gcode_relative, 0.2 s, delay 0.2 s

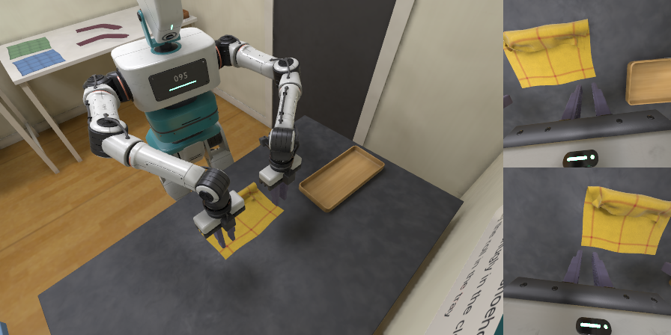R 613 -124 107, 0 0 -100, -13 99 0, 24. L 584 92 107, 0 0 -100, -13 99 0, 24. Base. Camera 987 -241 836, -58 34 -74, 55 83 -5

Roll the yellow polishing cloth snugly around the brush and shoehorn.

T1 G91 G1 X-0.6 Y1.6 Z-36.4
T2 G91 G1 X-1.3 Y1.6 Z-36.5
